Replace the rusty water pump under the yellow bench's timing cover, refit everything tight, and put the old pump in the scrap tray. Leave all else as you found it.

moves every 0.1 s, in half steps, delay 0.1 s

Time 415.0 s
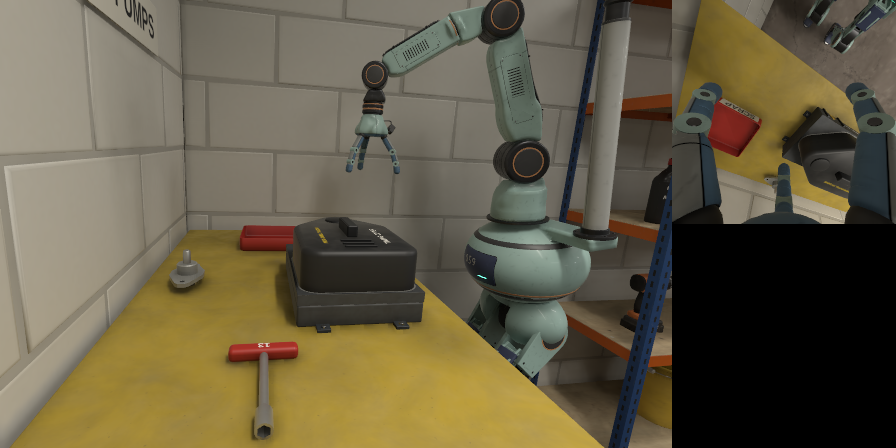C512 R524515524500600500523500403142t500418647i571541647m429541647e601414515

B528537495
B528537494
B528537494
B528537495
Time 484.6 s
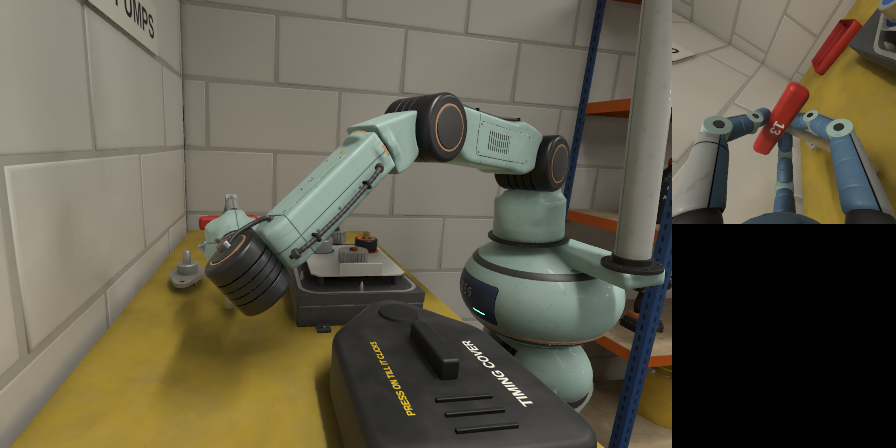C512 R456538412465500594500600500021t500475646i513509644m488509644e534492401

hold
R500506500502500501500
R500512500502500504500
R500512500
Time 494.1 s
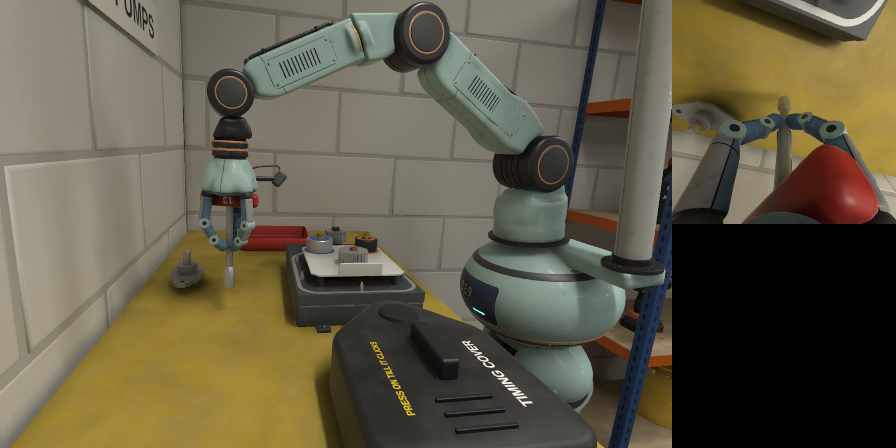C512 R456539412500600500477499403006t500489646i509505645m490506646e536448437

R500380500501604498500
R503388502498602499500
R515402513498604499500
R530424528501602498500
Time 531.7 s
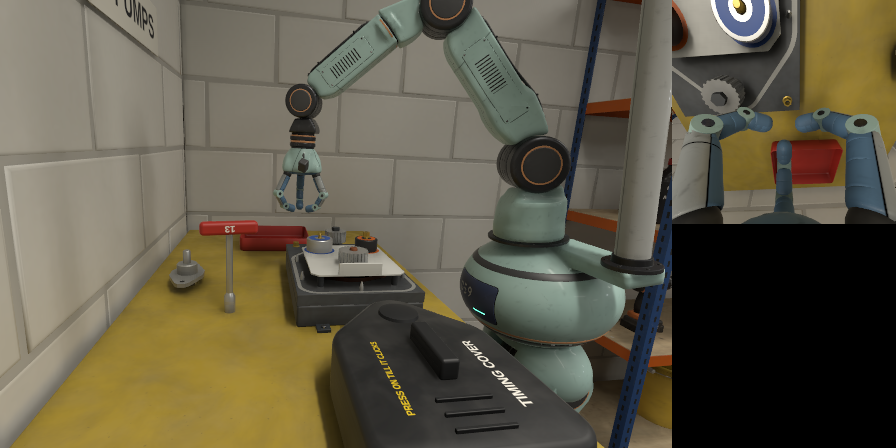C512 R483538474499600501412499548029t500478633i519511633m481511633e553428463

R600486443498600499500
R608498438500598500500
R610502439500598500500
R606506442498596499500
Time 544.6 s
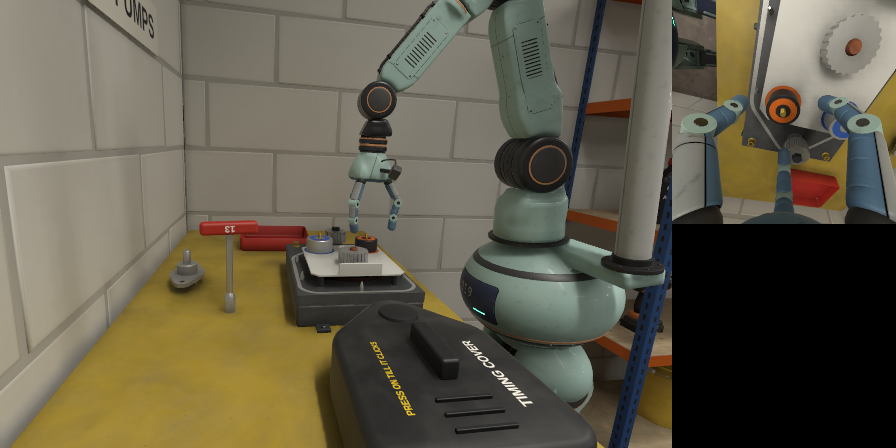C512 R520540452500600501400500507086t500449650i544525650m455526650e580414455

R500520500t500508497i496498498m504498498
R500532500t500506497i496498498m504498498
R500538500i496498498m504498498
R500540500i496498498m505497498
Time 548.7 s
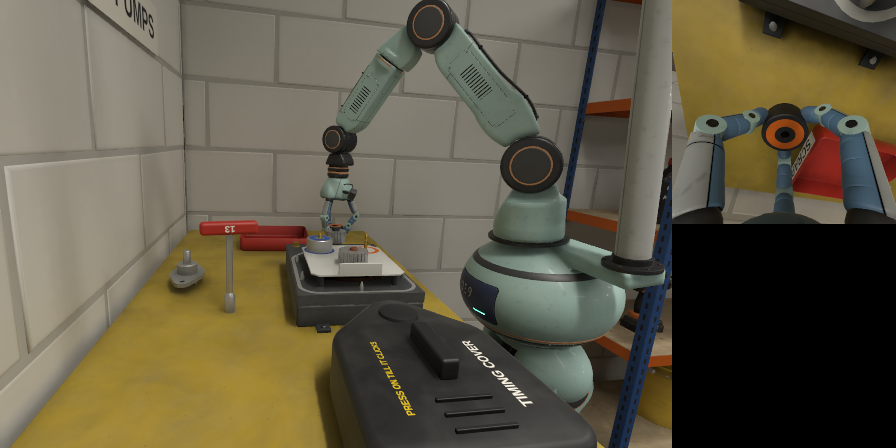C512 R504562513500600500400500507041t500472645i525515646m476515645e551433482

R501544498
R501530498
R500514500
hold
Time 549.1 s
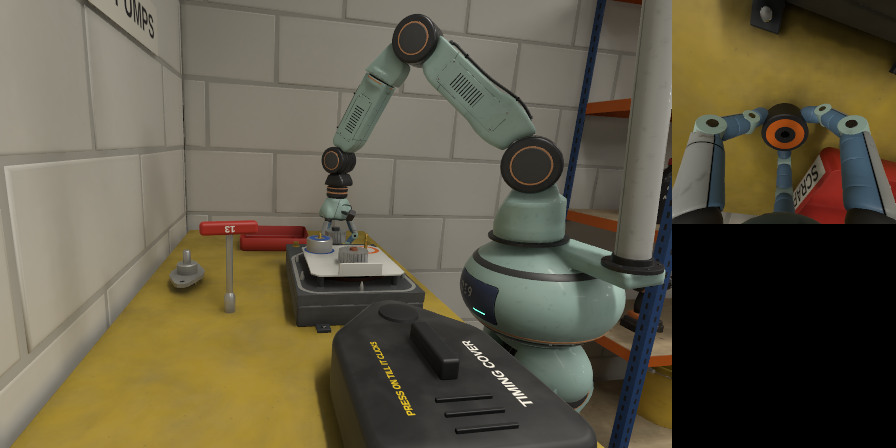C512 R504574512500600500400500507041t500472645i525515645m476515645e545439485

hold
Rt500525488i466481479m532480479
Rt500509497i487493495m512492495
Rt500499500i501500500m499500500
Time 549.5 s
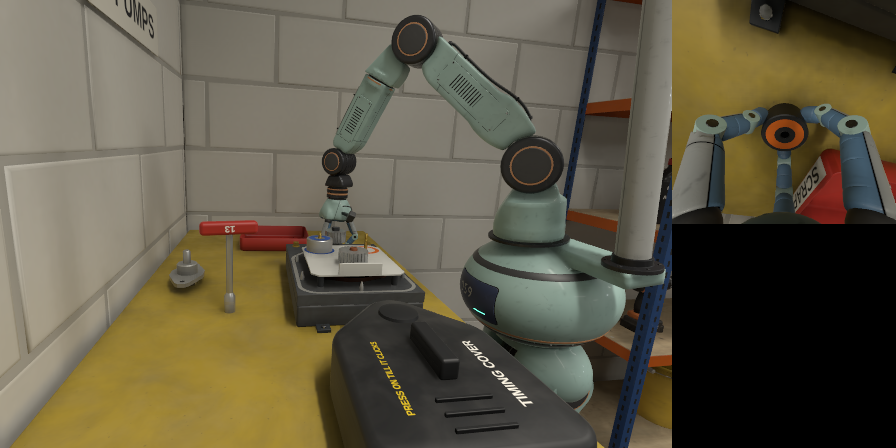C512 R504574512500600500400500507042t500472645i525515646m475514646e545439485

Rt500497500i503501500m498502500
Rt500496500i504502500m497503500
Rt500491501i508504501m492505501
Rt500491502i508505501m492505501
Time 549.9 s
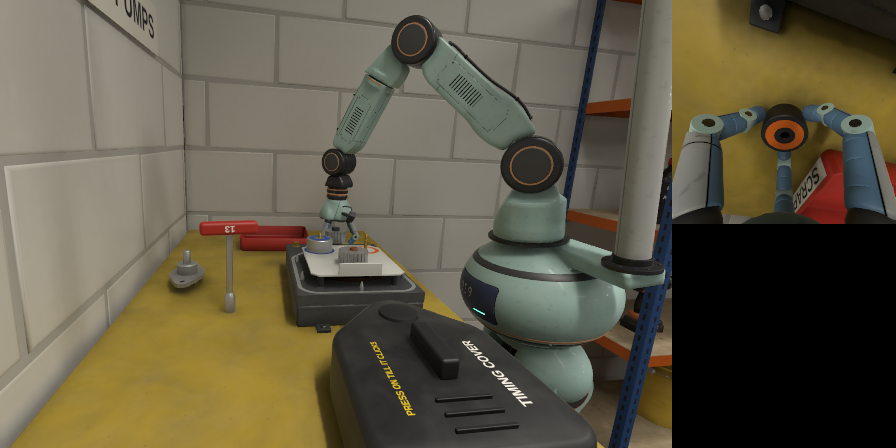C512 R504574512500600500400500507051t500466645i529517646m471517646e545440485

Rt500494501i508505501m492504501
Ri506504500m494503500
Rt500499500i505503500
Rm497501500
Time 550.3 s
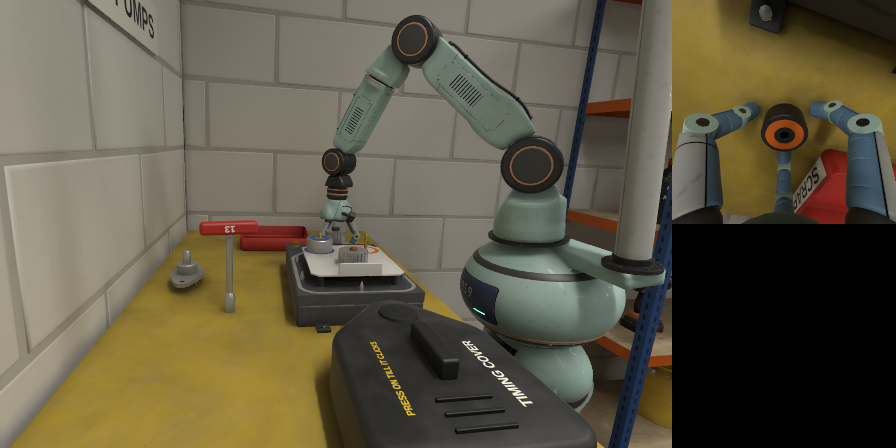C512 R504574512500600500400500507066t500461646i536521646m464521646e545440485

Rt500501500i501500500m500499500
Rt500507498i490494498m510494498
Rt500515497i479488495m520488495
Rt500521494i472484490m527485490
R500496500t500490502i508505502m492505502
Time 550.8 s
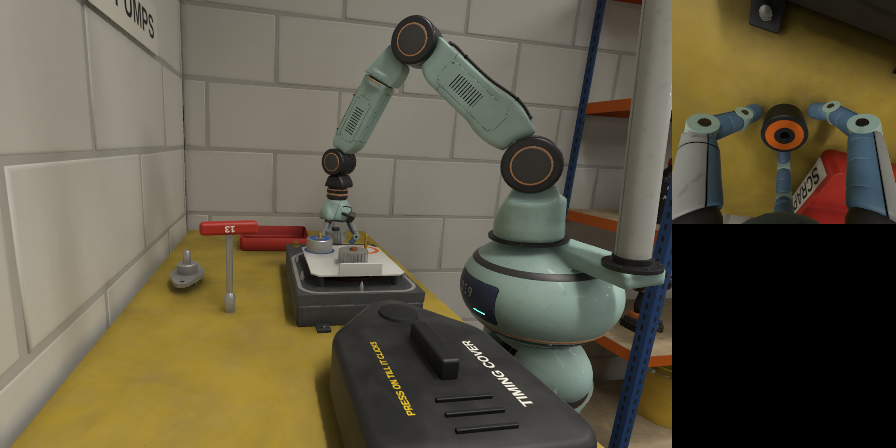C512 R504574512500600500400500507045t500470644i526515644m474515644e545440485

R500476500t500485502i514508503m487509503
R500450500t500483502i516509503m485510503
R501418498t500493501i508505501m492505501
R501394498t500499500i501501500m499500500
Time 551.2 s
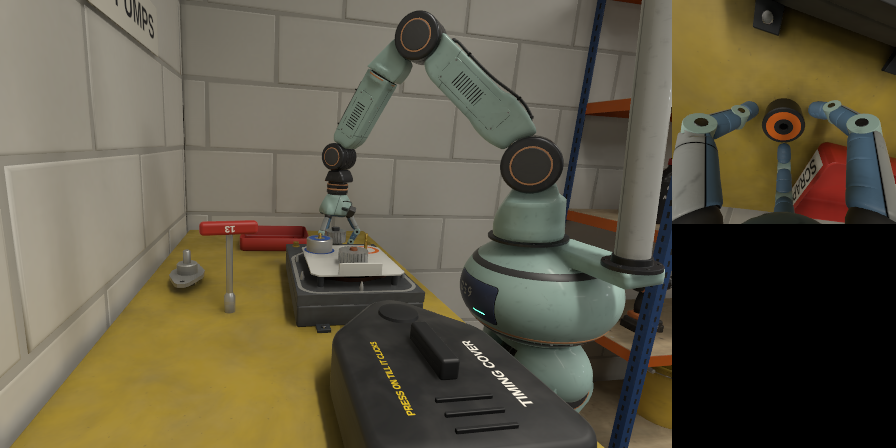C512 R504566512500600500400500507073t500455647i539522647m462522647e550434482

R501380498t500503500i498499500
R498382492
R493404457
R489432417
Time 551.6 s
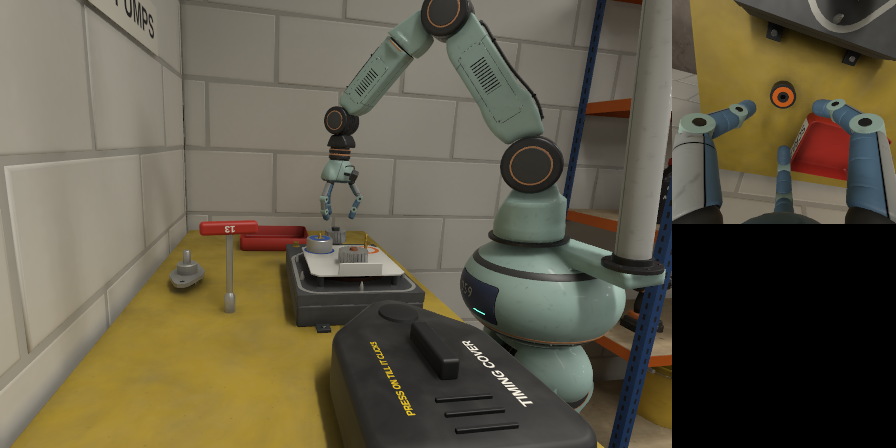C512 R503541511499600501400499507071t500457647i538522647m462522647e563423474

R485466391
R483490379
R482500378
R483502377
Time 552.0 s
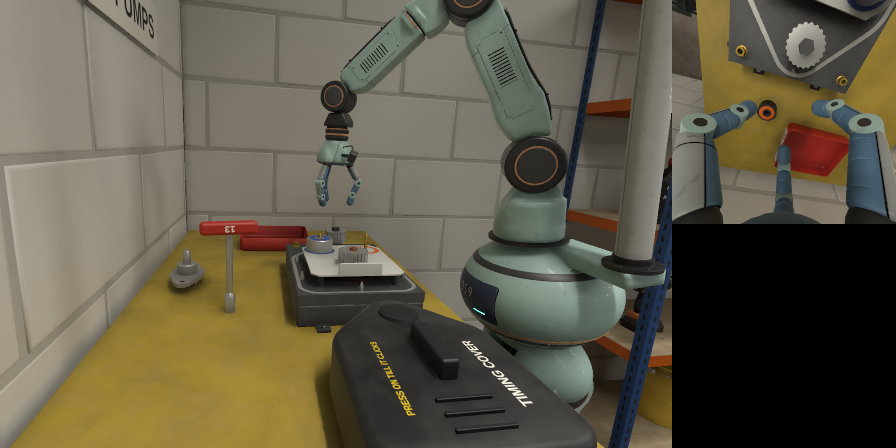C512 R500534486500600501400500507071t500457647i538522647m462522647e567420464

R484502375
R483504372
R483516379
R485532395
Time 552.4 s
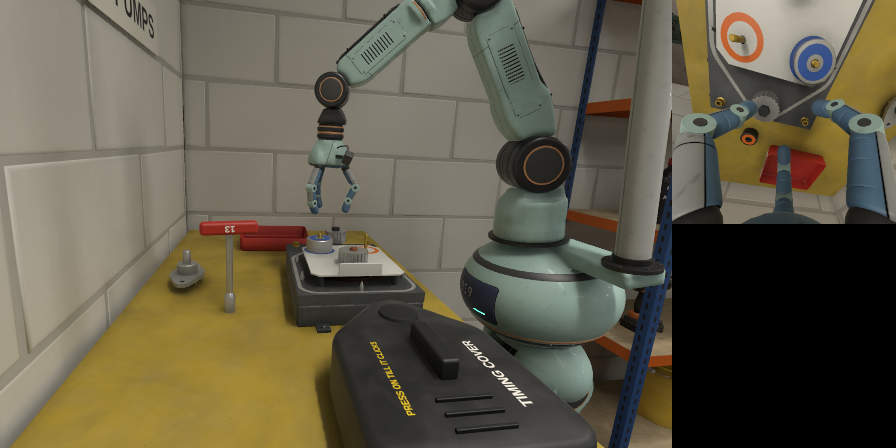C512 R497535462500600502400500507071t500457647i538522647m462522647e566420457

R491556436
R496574478
R499568497
R500548500
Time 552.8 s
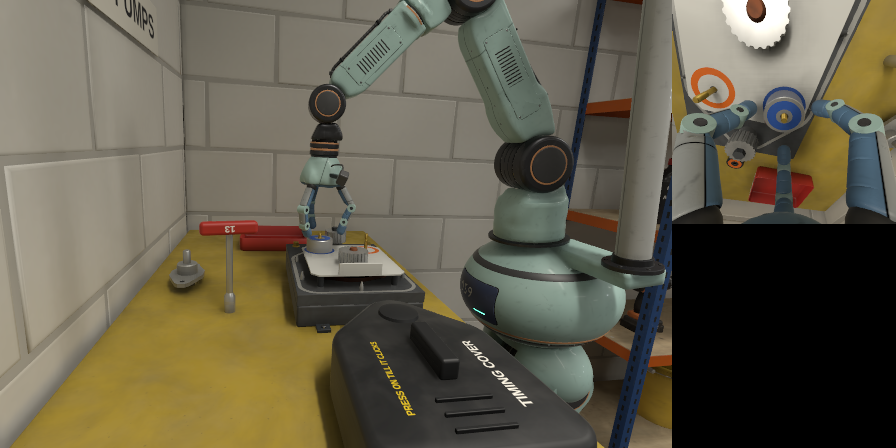C512 R495548448500600501400500507071t500457647i538522647m462522647e557425452

R500524500
hold
hold
R501502503t500506500i494497500m506497500
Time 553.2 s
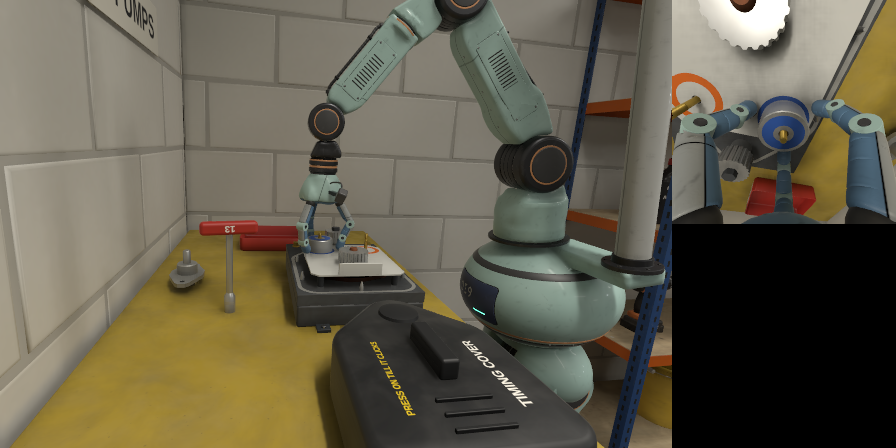C512 R495552448500600501400500507071t500457647i538522647m462522647e555426452

R501504506t500512500i489494500m511494500
R501504503t500512500i489494500m511494500
Rt500502499i498498499m502499499
Rt500511496i485491494m514492494
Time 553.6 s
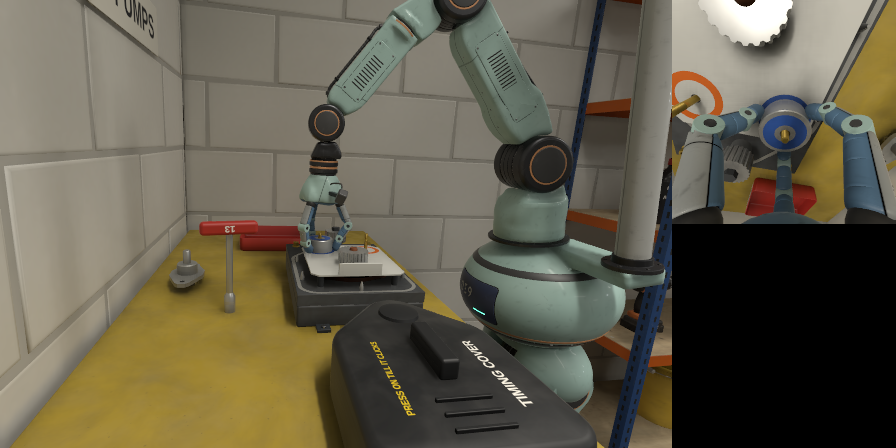C512 R495552448500600500400500507052t500466647i530518647m471517647e555427452

Rt500525489i469481483m530483483
Rt500537481i457475469m542476470
Rt500536481i458475470
hold
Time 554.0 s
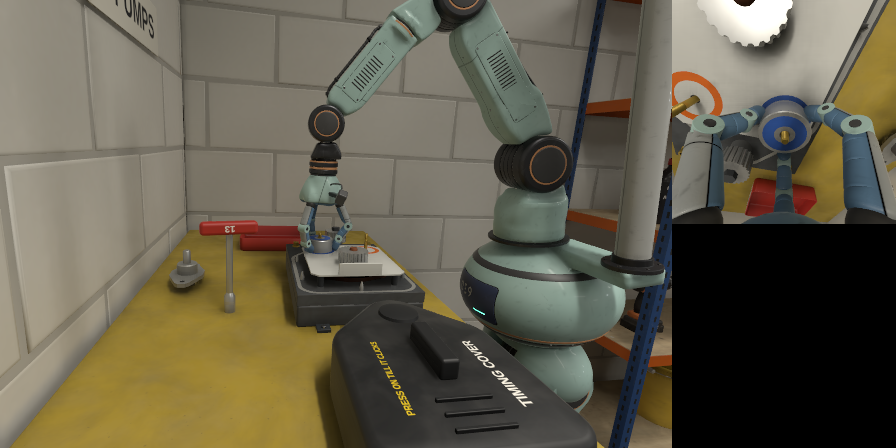C512 R495553448500600501400500507047t500469645i528517646m474516645e555427452

R500496500m540476471
R500484500t500534482
R500470500
R500462500
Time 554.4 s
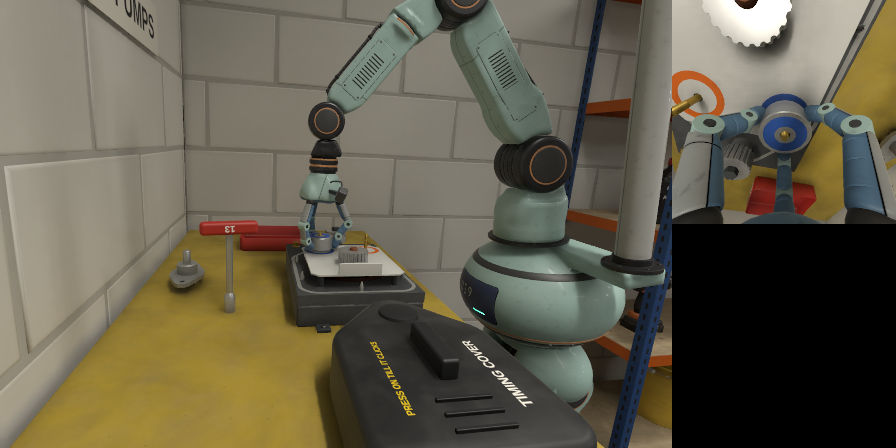C512 R495551448500600501400500507047t500469645i528517646m474516645e555426452

R500460500
R500454500
R495446504
R471450524
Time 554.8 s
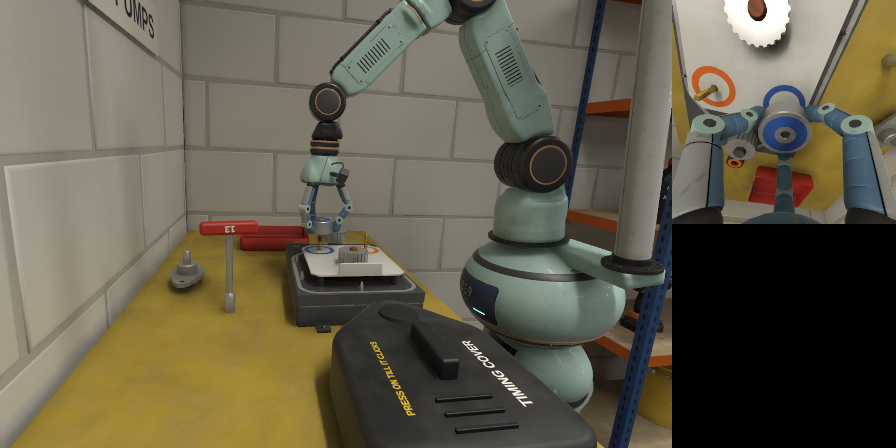C512 R495539448500600501400499507047t500469645i528517646m474516645e562422453

R446460548
R421478565
R409492576
R407500579
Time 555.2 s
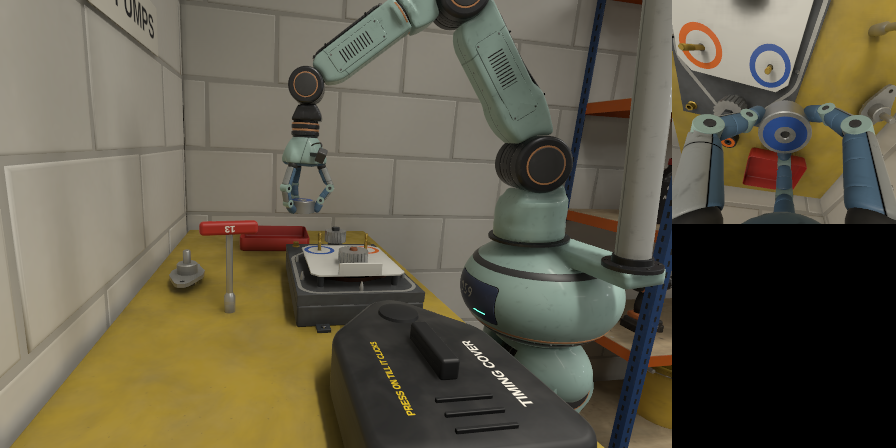C512 R479534462500600500400500507047t500469645i528517646m474516645e554427458

R409500576
R407500575
R406502576
R411518573
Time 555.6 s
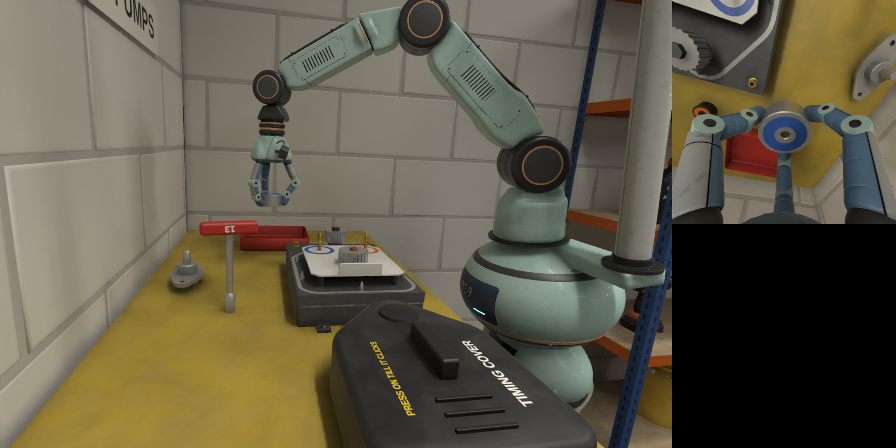C512 R458534479501600500400501507047t500469645i528517646m474516645e539441466

R424542564
R452576542
R479606517
R494616501
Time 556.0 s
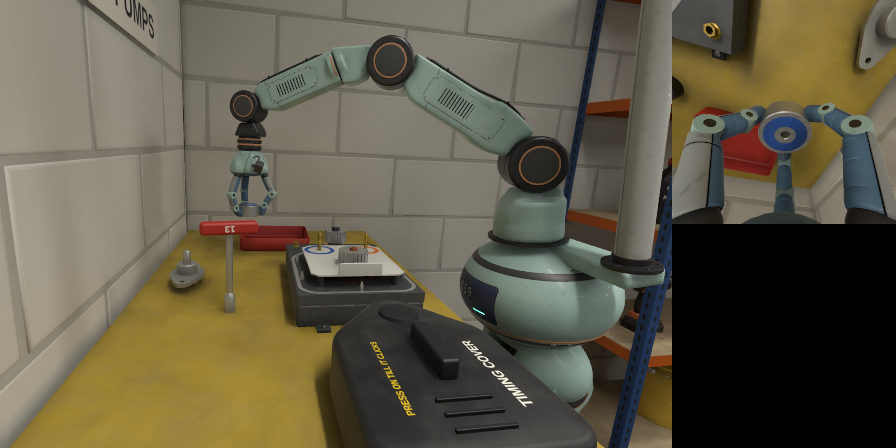C512 R447550488501600500400501507047t500469645i528517646m474516645e527458471

R499612497
R501594498
R501568498
R501544498
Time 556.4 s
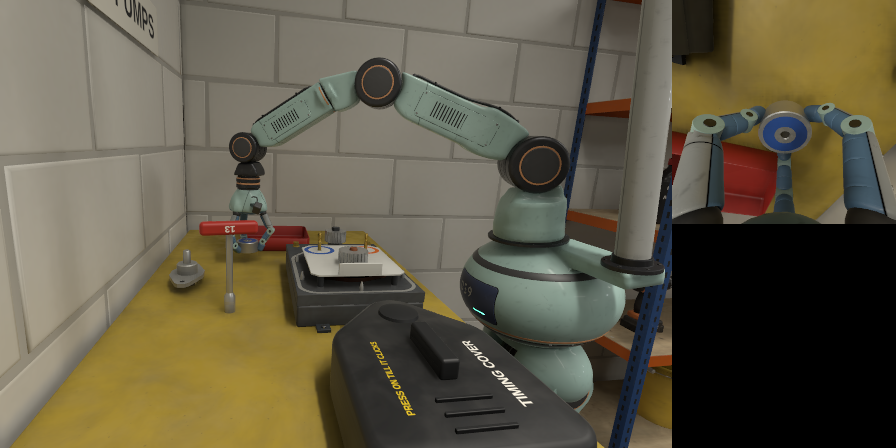C512 R447570488500600500400500507047t500469645i528517646m474516645e522467472

R500526500
R500512500
hold
hold
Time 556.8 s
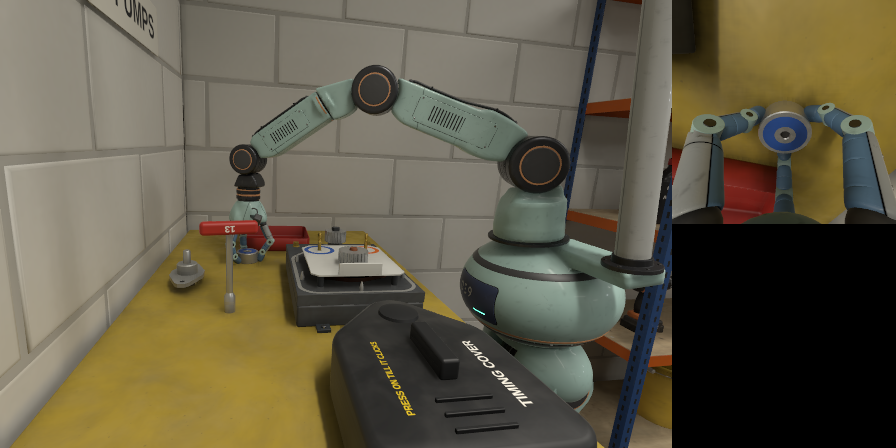C512 R447574488500600500400500507047t500469645i528517646m474516645e522469472

R502500501
R500502500
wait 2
Rt500527488i467479481m532480481
Rt500509497i487492496m512493496
Rt500499500i501500500m499500500
R500504500t500497500i502501500m498501500
Rt500496500i504502500m496503500
